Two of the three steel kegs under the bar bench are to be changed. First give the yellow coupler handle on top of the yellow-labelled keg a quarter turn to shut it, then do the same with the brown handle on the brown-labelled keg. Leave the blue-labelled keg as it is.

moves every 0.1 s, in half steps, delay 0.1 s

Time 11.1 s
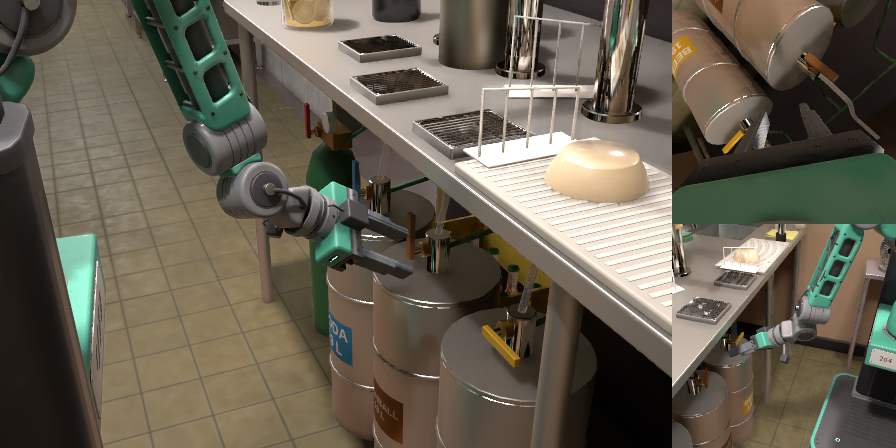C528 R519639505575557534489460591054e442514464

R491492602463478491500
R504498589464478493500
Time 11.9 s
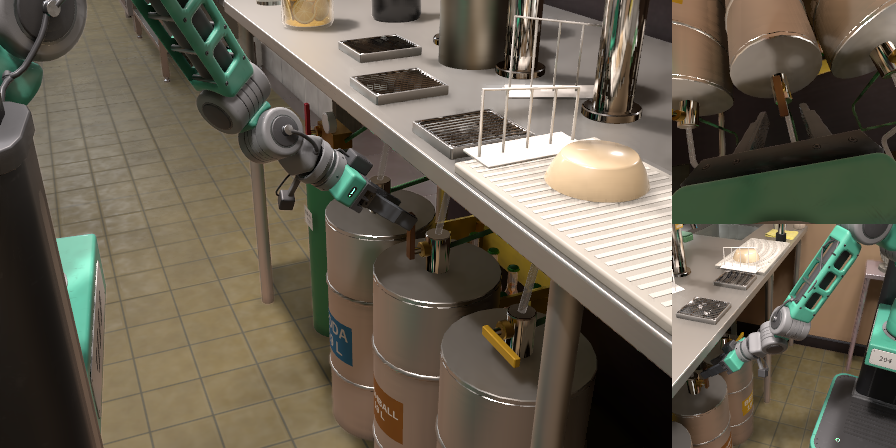C528 R524640527572563528464500593054e440520473

R500500500500500498500
hold
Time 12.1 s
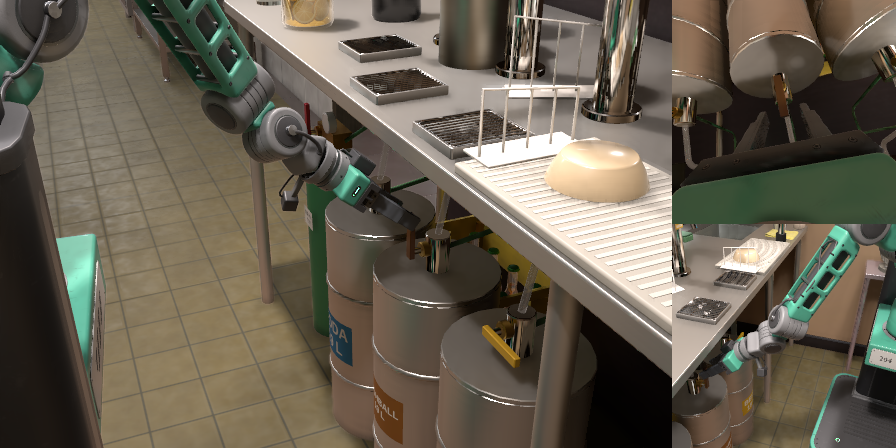C528 R524640527572563528464500593054e441520473

hold
hold
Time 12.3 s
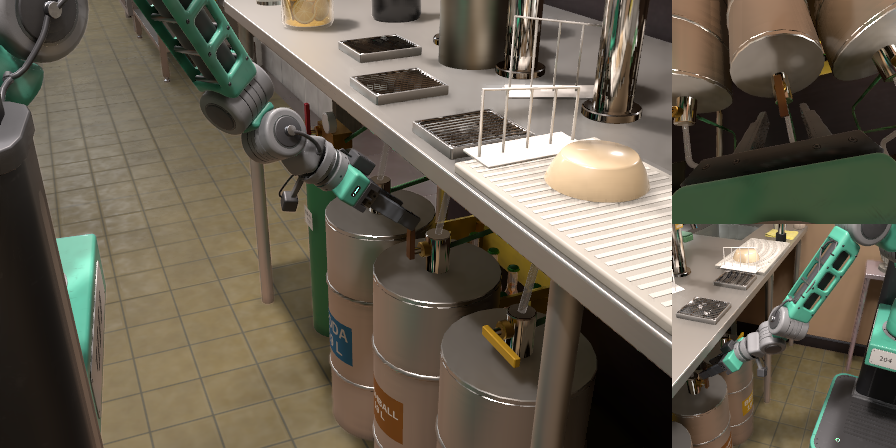C528 R524640527573563528464500593054e440520473

R509508504500500500460
R518516506500500500460
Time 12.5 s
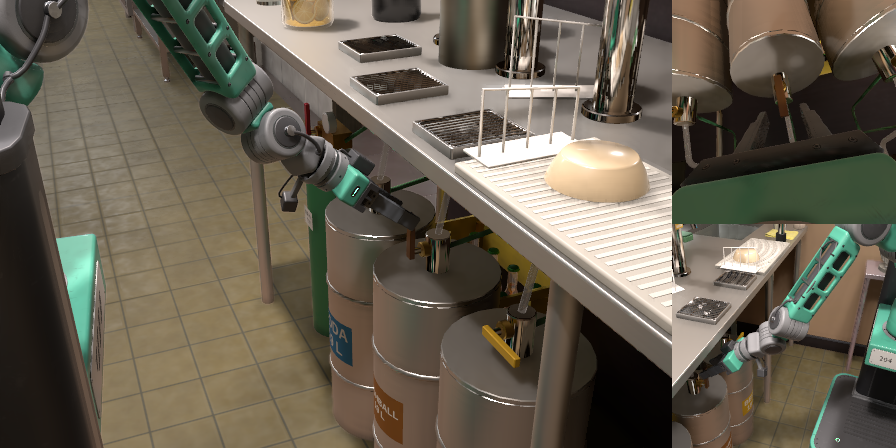C528 R524641527573563528464500593054e441520473

R522520508500500500460
R518518506
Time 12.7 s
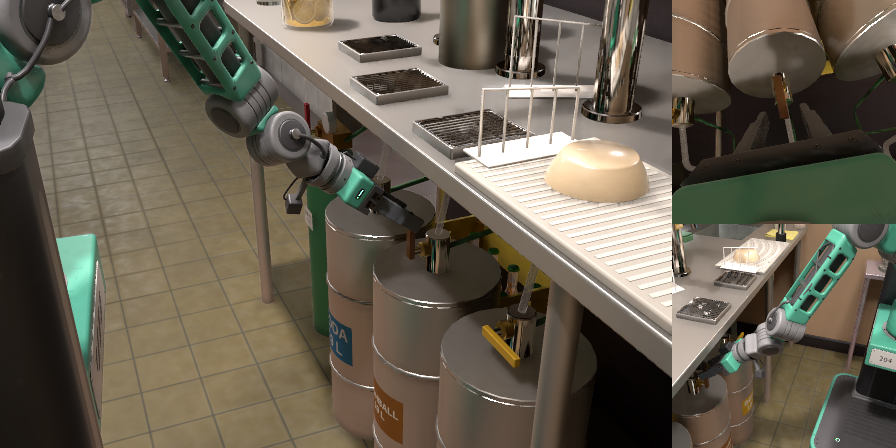C528 R526643528573563528464500593052e442523474

R513512505500500500460
R511508504500500502460
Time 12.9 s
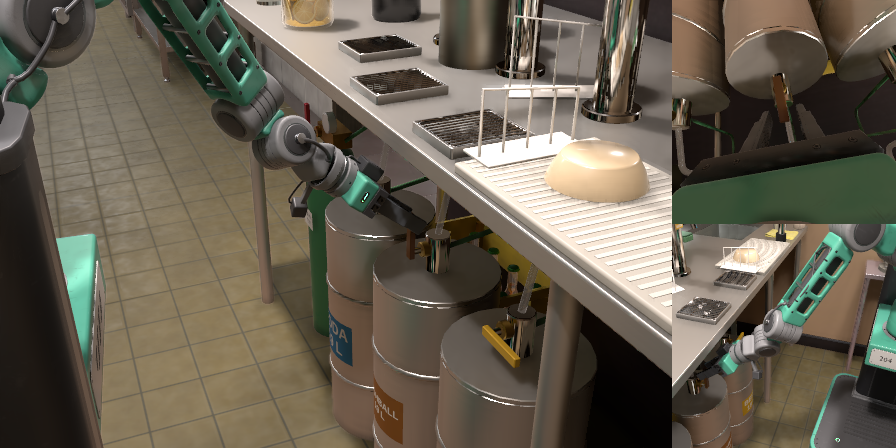C528 R528644528573563528464500593034e443524475

R508502498507504503466
R505502495513510503500
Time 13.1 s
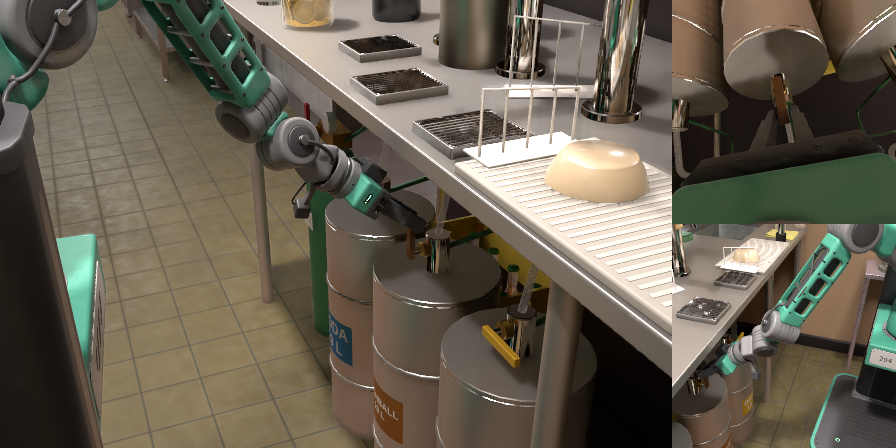C528 R529645528572563528465498594015e444525474

R504502489521516504500
R505502487528522506500
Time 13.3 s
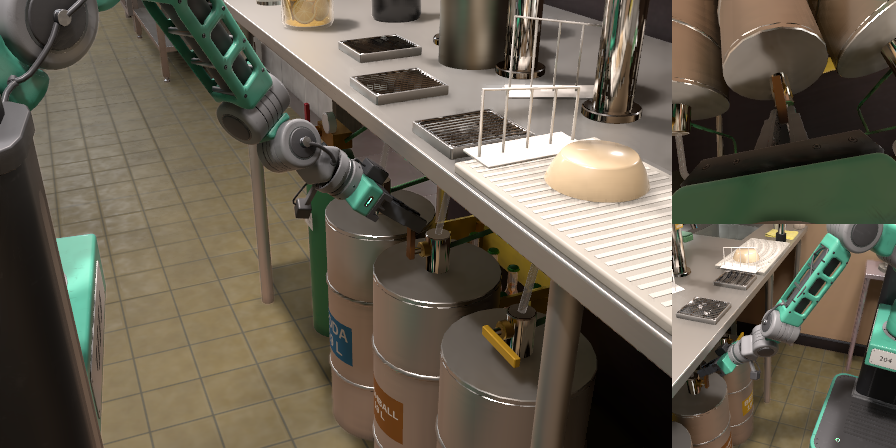C528 R529644528573562529468493594015e444525474

R506504482532528508500
R506506482533530509500
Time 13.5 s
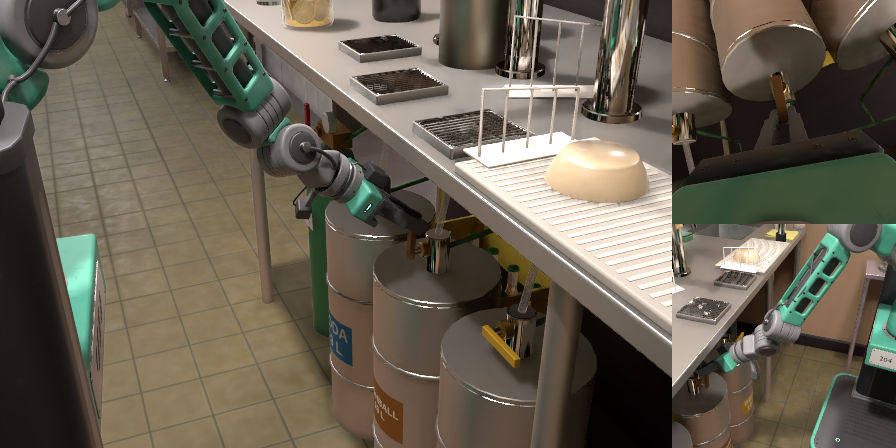C528 R530645526574560531477480595016e445525473

R506506482533530509500
R508508482535530509500
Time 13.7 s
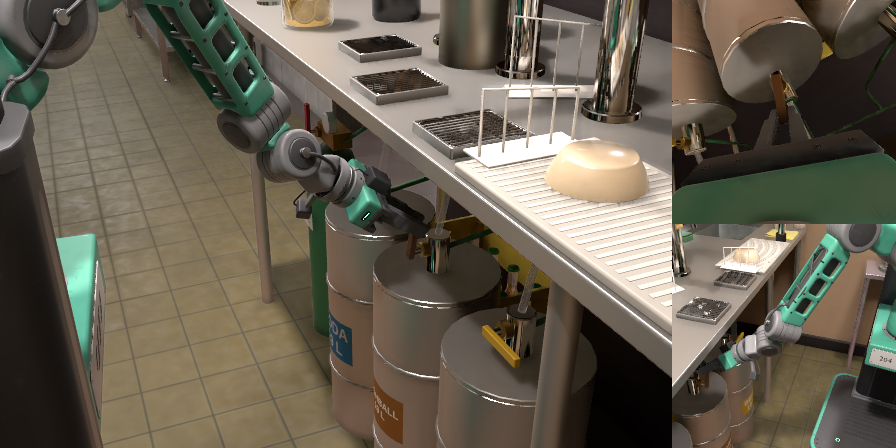C528 R531645524575559531485469594016e446525473

R508510480535532509500
R508512482535530509500
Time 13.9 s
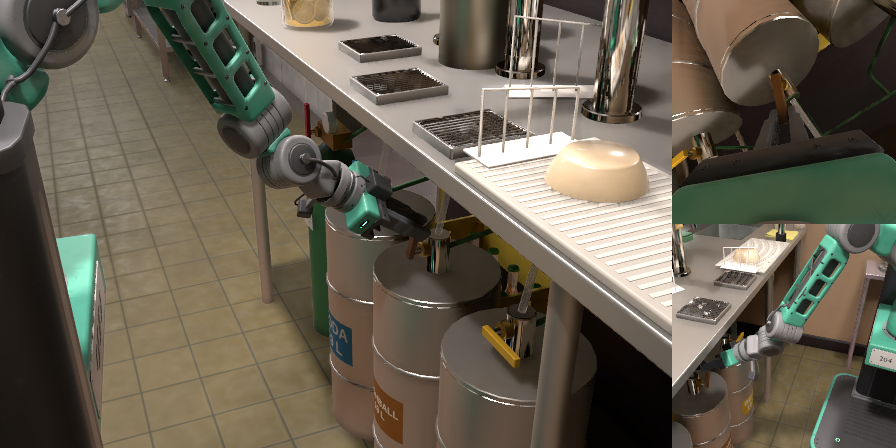C528 R531646523576557531492461592017e446526473

R508512482535530509500
R508514482534528507500
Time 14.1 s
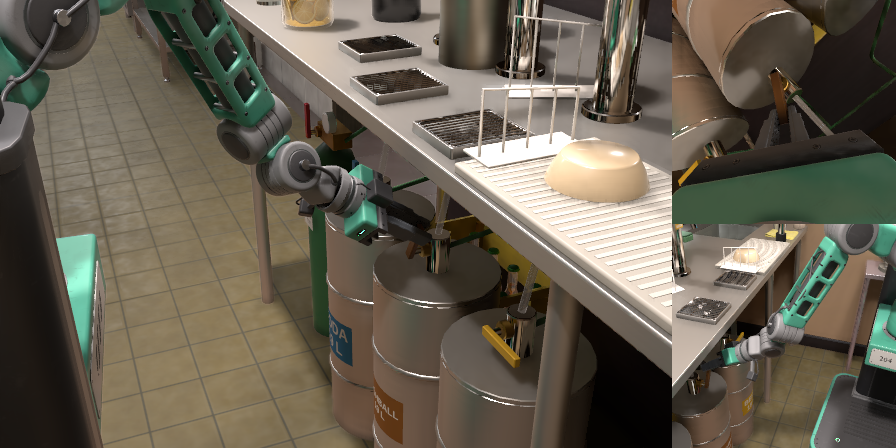C528 R532647521577556532503448585017e447527473

R508516482534528507500
R509518484536526507500
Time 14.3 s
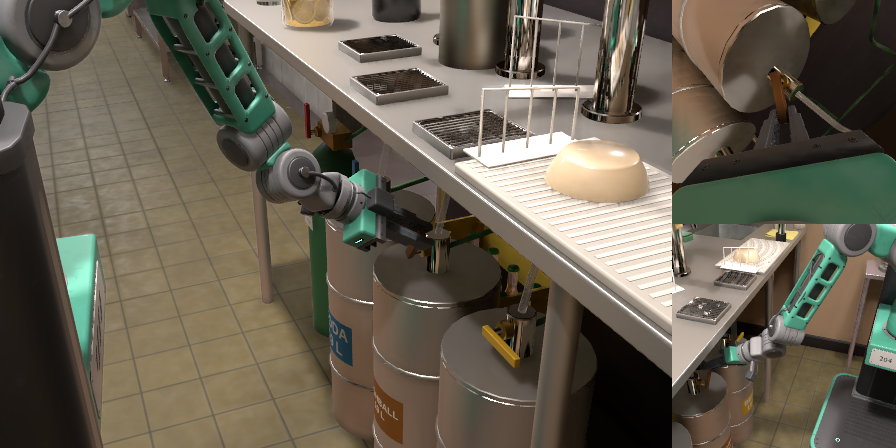C528 R532648519578554532509441580017e448528473

R509520484536526507500
R507522486536526507500
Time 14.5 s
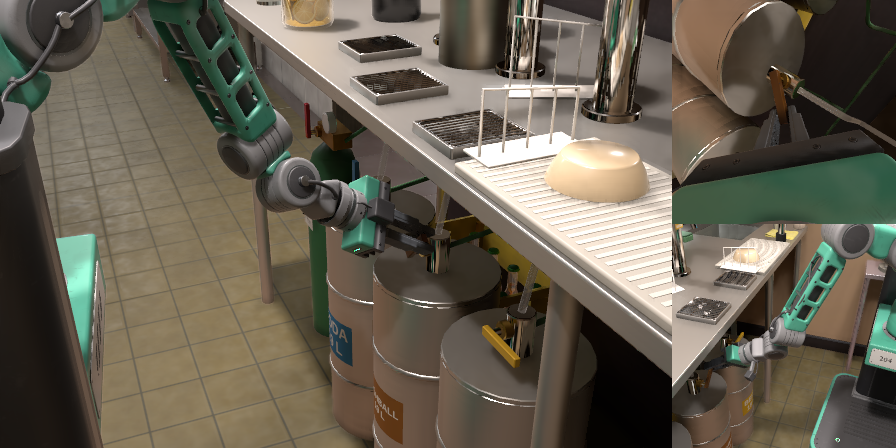C528 R533650517579552533518430569018e449530473

R508524488534526507500
R508526488534526507500
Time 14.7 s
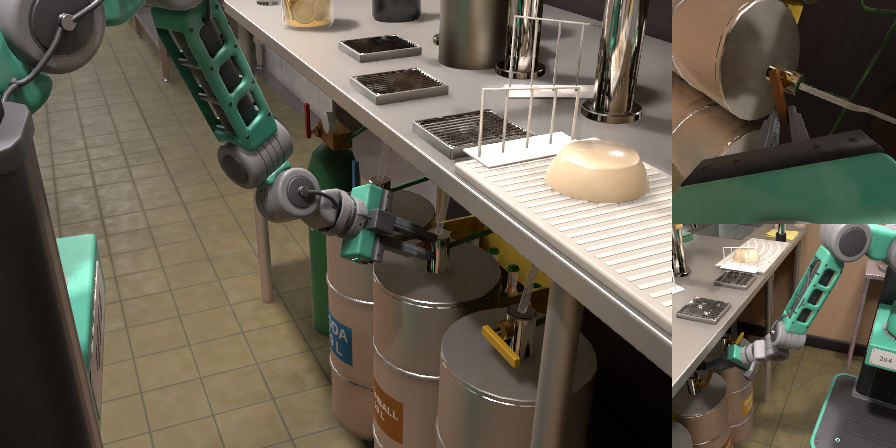C528 R533651516580550533524423559018e450533473

R508528490536524507500
R507530492536524507500
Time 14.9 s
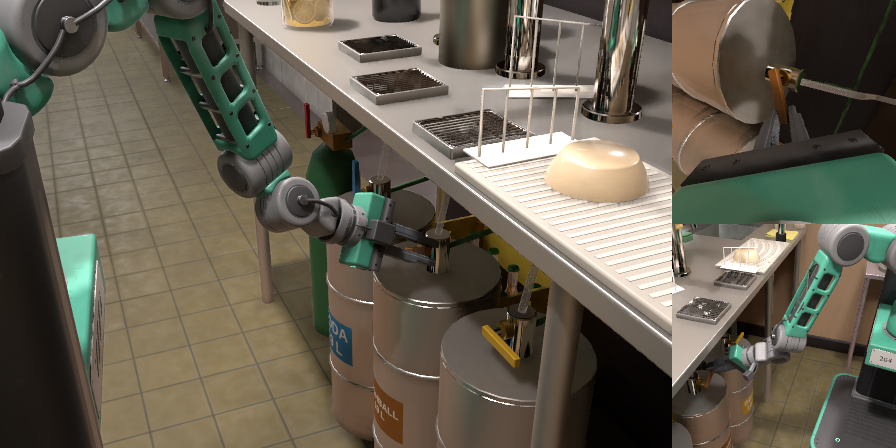C528 R534653515581548534528418550018e450536474

R507530494536524507500
R505532497534524507500
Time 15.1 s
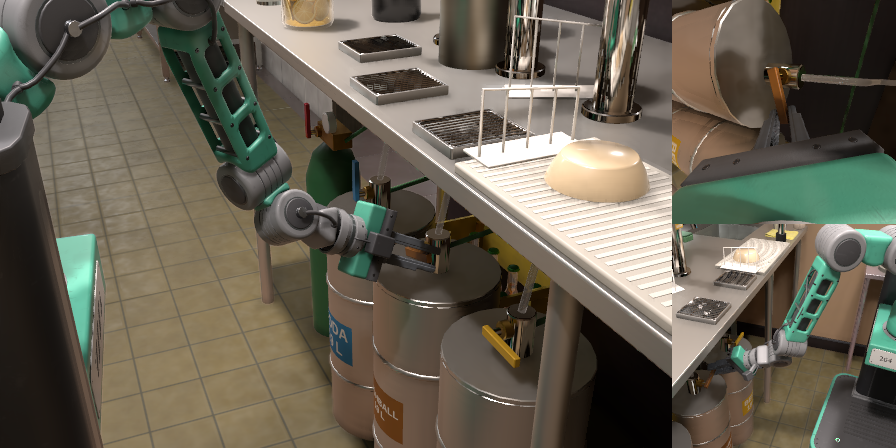C528 R534655515582546534533413537018e451539475

R504532499534522507500
R504534501533522509500
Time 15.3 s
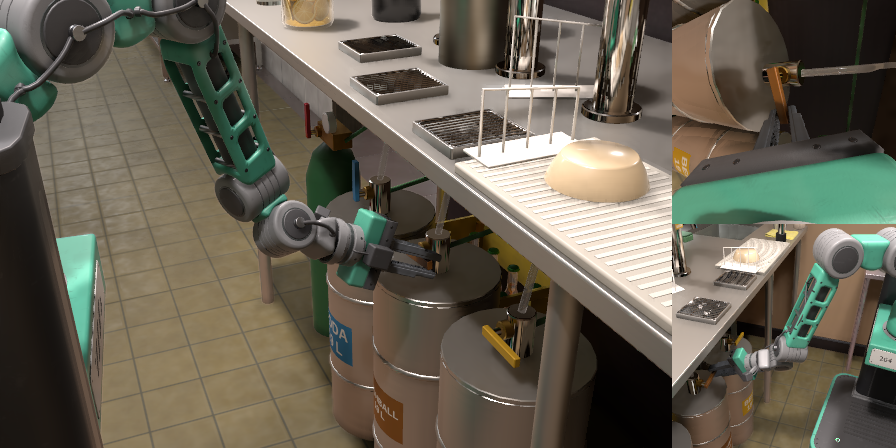C528 R534658514584543535537410523018e451544476

R503530504524518509500
R503524505516512509500
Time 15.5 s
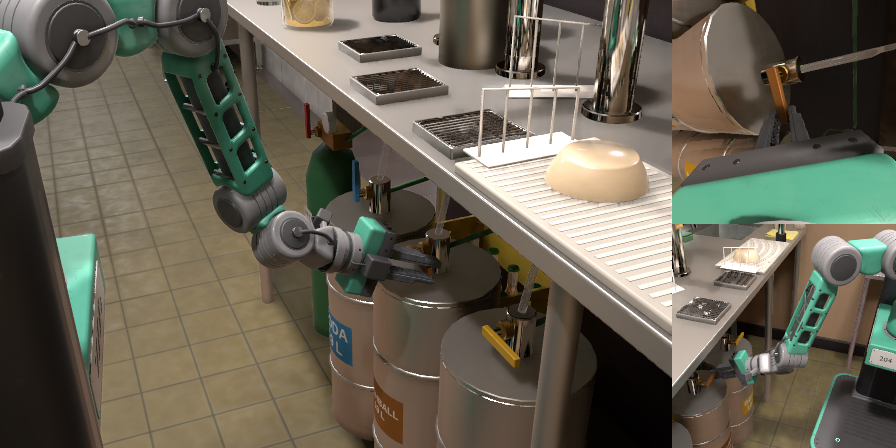C528 R534659514585541534539409513018e451547478

R503524505512510510500
Re509512512
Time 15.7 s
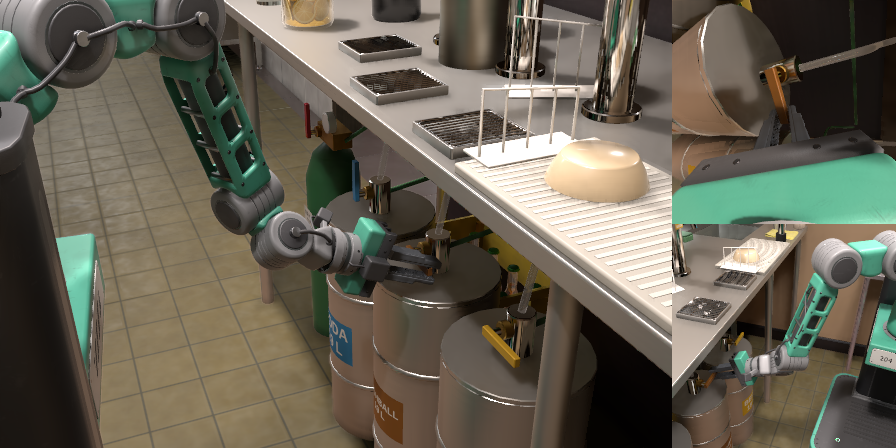C528 R534659514585540533539409510018e450547478

hold
hold
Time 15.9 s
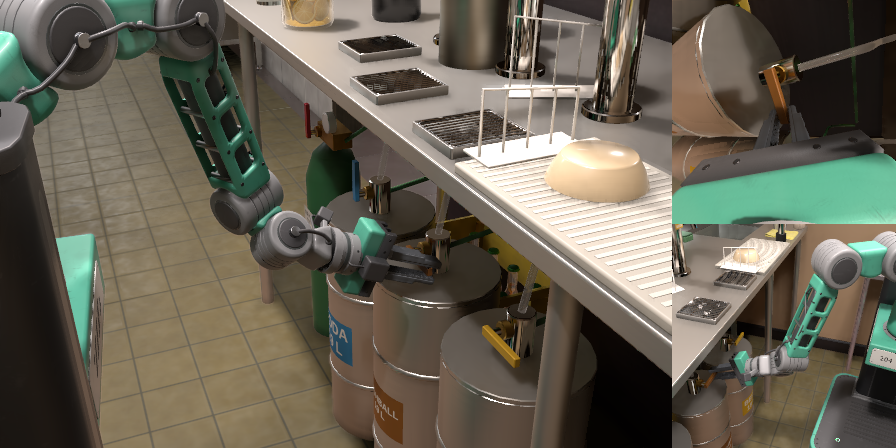C528 R534659514585540533540409510018e450547479

hold
R503518504501500506535
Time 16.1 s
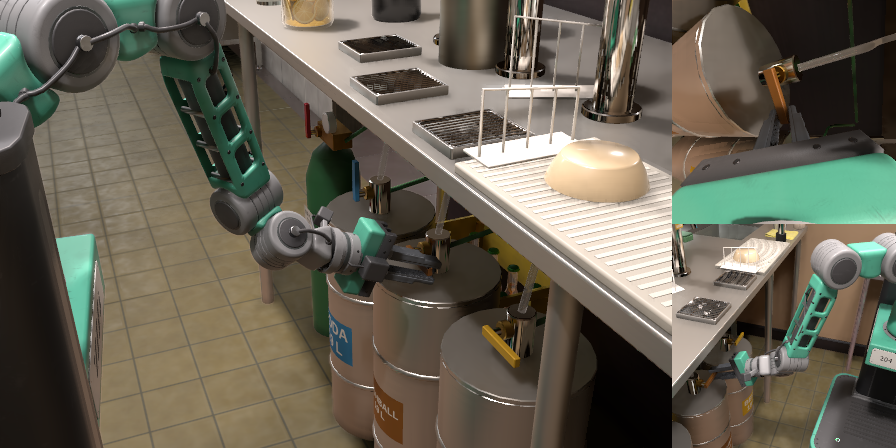C528 R534659514585540533540409509018e450547479

R502512502497498505500
R504508501495496503500
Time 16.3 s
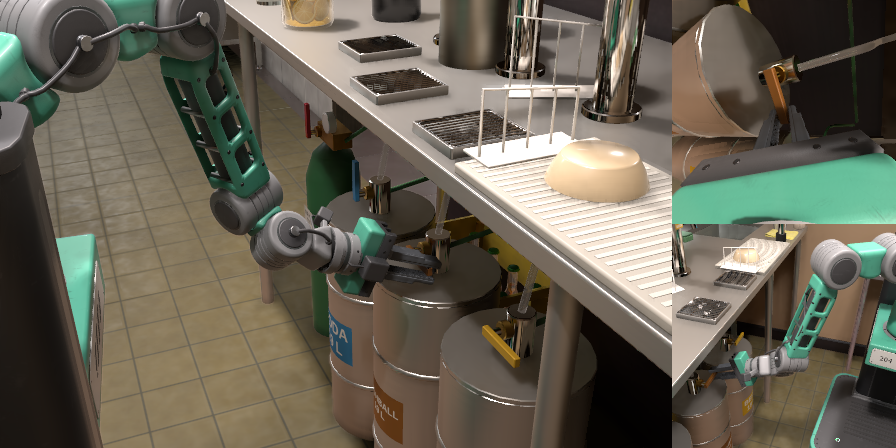C528 R534659514585541533539409512021e450547479

R502504502495498503500
R496494499496498503500
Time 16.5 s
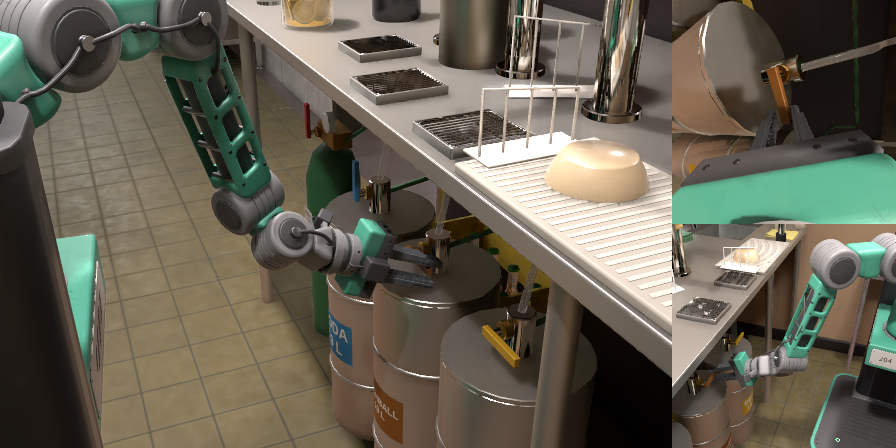C528 R535660514585542533540409513034e451547479

R483488495
R467482489497500507500
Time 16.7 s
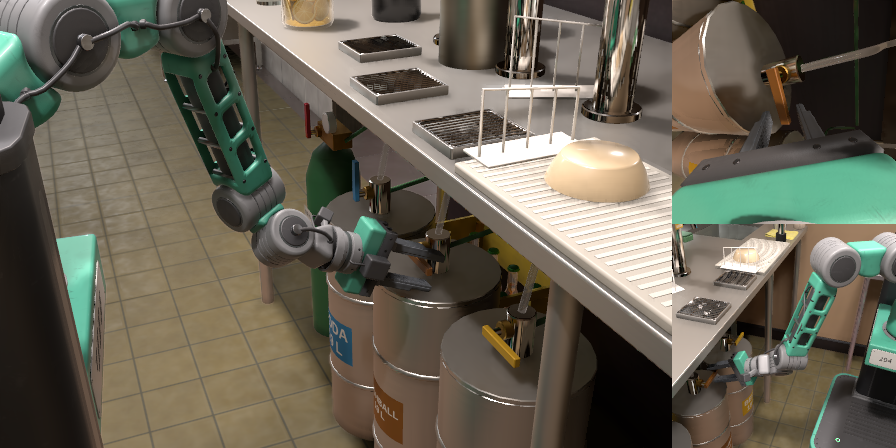C528 R533659514584543533540410514052e450545478

R454476483496500511500
R440462478493500516500
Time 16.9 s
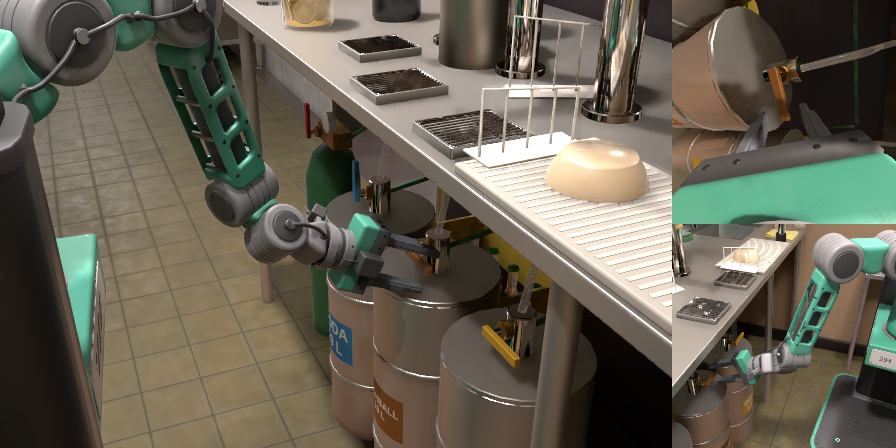C528 R529656513583546532543411515053e448540478

R435458473492500520500
R438452476490500522500
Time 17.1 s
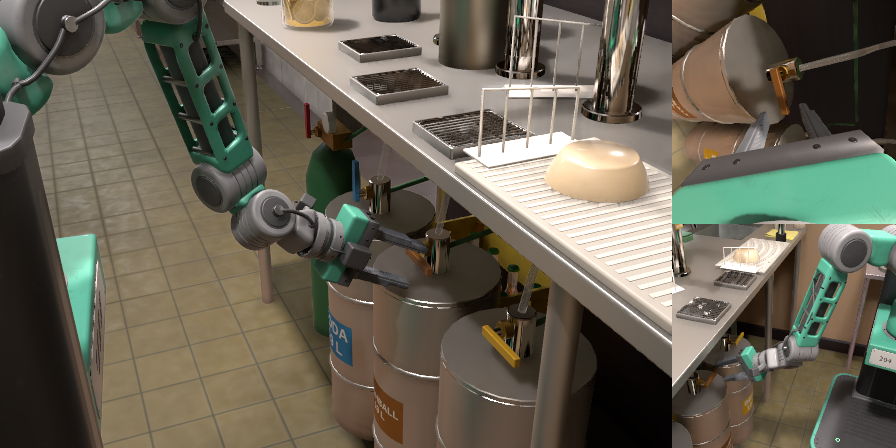C528 R521651509579553531550415518053e445531476

R448454478490500522500
R465464487494500518500
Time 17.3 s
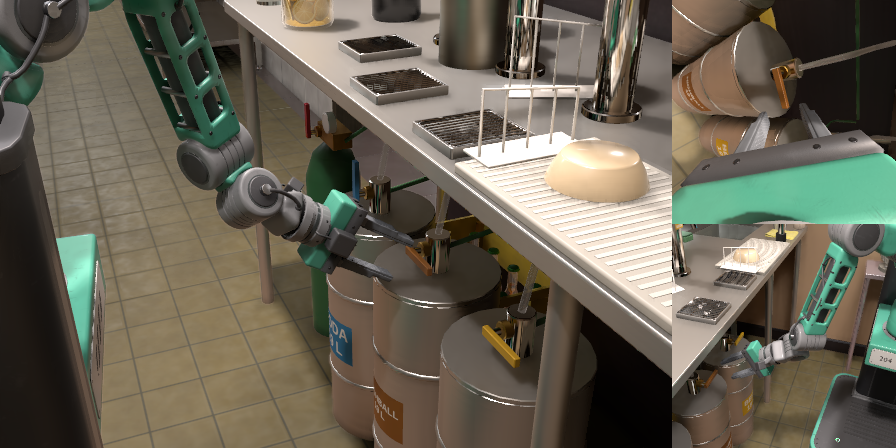C528 R516647507575559529556420521053e442522472

R480476492495500513500
R491490498
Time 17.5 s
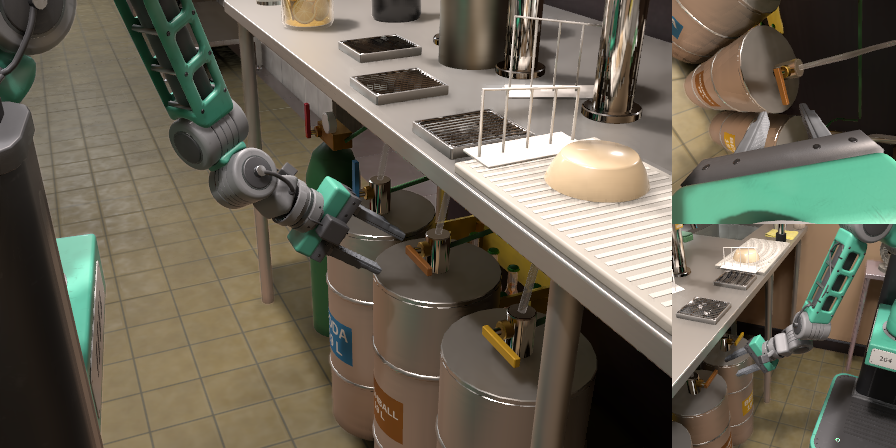C528 R515645507573562529558421521053e440517469

hold
hold
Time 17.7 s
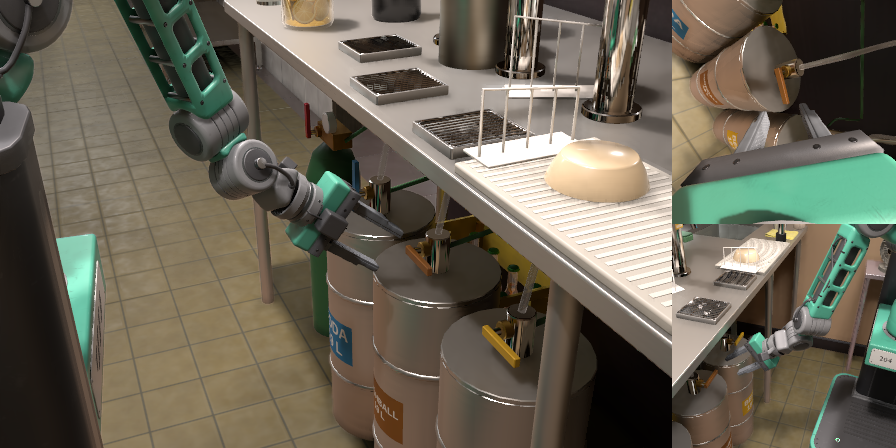C528 R515645507572563528559422522053e440516468

hold
hold
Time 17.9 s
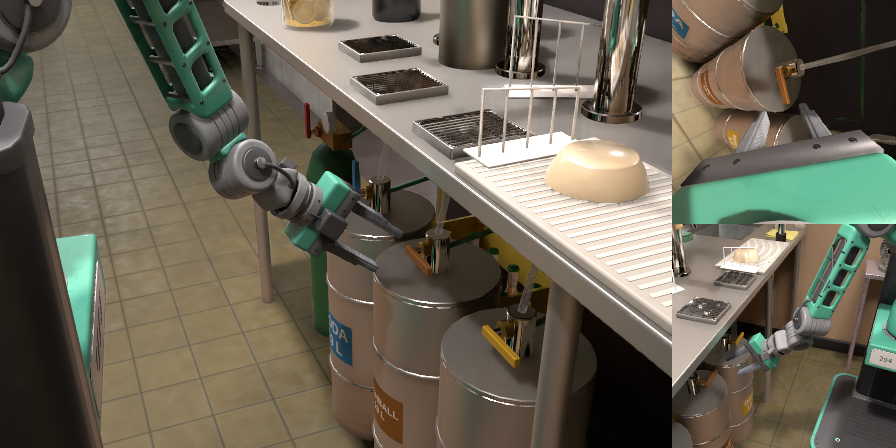C528 R515645507572563528559422522053e440516468

hold
hold
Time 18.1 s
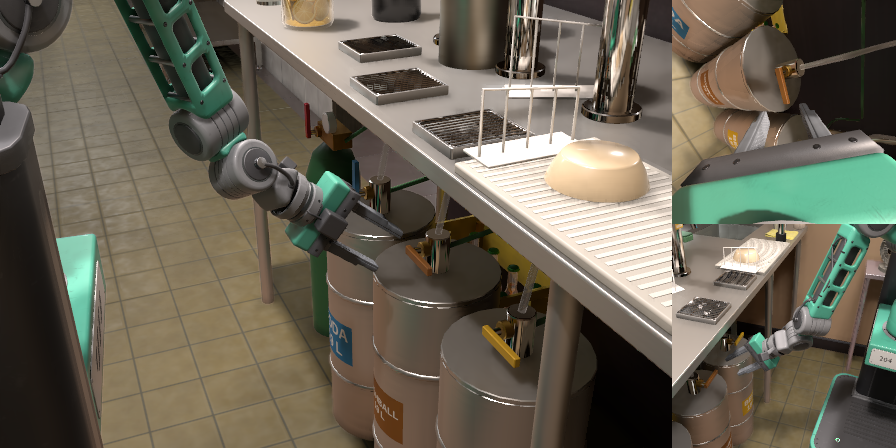C528 R515645507572563528559422522053e440516468

hold
hold
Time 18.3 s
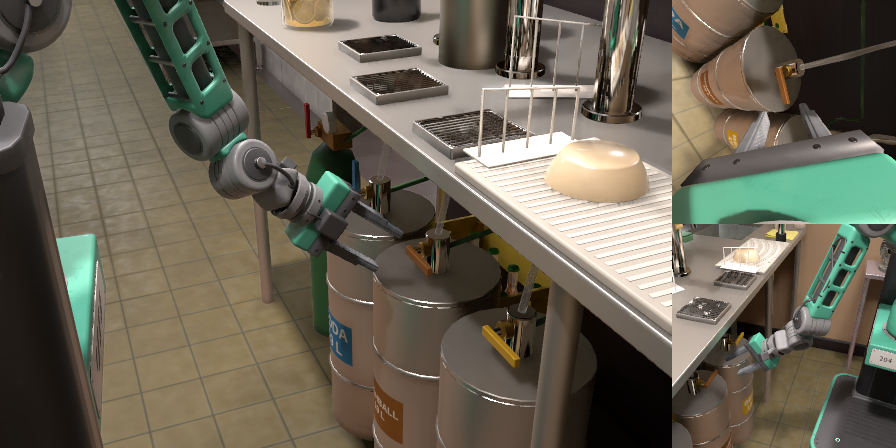C528 R515645507572563528559422522053e440516468

hold
hold
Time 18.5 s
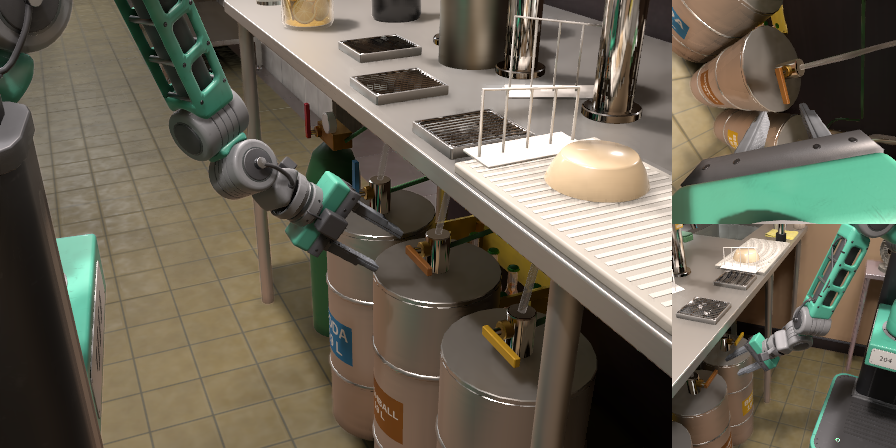C528 R515645507572563528559422522053e440516468

done
